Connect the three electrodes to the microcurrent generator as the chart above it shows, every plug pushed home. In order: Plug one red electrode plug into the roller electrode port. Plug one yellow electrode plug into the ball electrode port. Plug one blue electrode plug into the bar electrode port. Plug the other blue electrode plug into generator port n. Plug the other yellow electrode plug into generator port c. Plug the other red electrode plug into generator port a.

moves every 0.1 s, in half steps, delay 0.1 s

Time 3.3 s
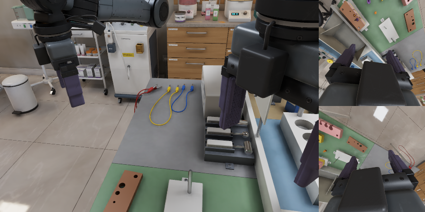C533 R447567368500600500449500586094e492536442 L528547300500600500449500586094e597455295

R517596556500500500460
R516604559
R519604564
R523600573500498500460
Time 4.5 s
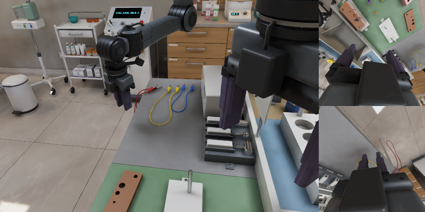C533 R467611425504599510423497564027e521552487 L528547300500600500449500586094e597455295

R545500620510468493500
R544496619510468493500
R545494620510468493500
R545494620510470493500
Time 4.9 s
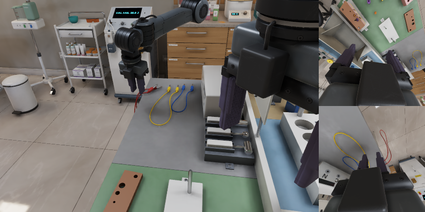C533 R477611452505598517410497543027e535549505 L528547300500600500449500586094e597455295

R543494617508470494500
R540496609509470496500
R535496594509474496500
R525496572506480495500
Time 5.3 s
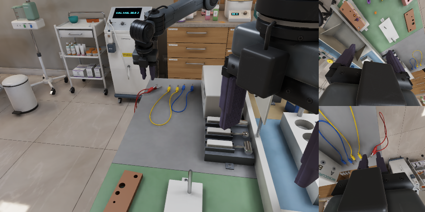C533 R486610477504597525402499521027e548539520 L528548300500600500449500586094e597455295

R514498540503490497500
hold
R500500500
hold
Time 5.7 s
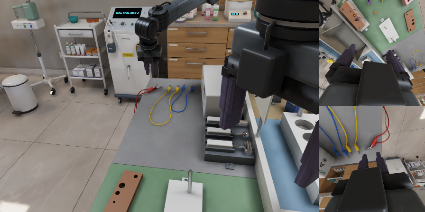C533 R489609484504596527401500514027e553534525 L528547300500600500449500586094e597455295

hold
hold
R495510498499516503495
R488522497495532504500
R482528495493540503500
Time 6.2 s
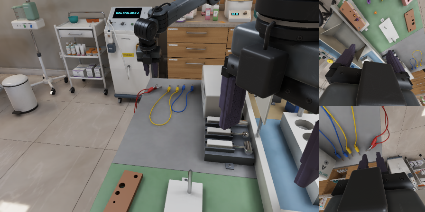C533 R488611484505596526403499522027e553535524 L528548300500600500449500586094e597455295

R481530493493542503500
R481530493494544505500
R480528496494544505500
R482528495494542505500
